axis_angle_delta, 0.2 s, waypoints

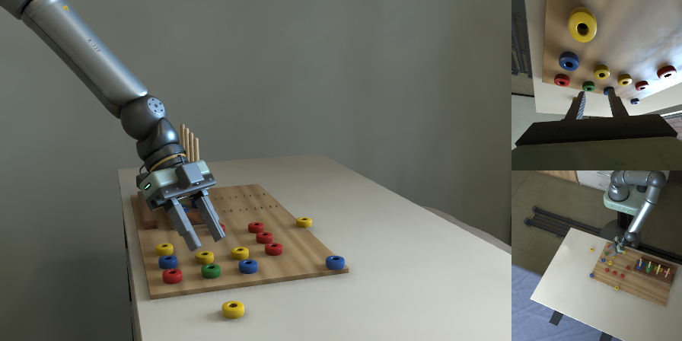R 497 117 59, 33 -50 -80, 84 54 0, 42. Base. Camera 352 -701 371, 26 93 -24, 96 -27 -2

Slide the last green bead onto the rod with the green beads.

position: 0.1 -2.9 -0.9; rotation: 0.00 0.00 -1.00 7.5
base: 0.0 0.0 0.0
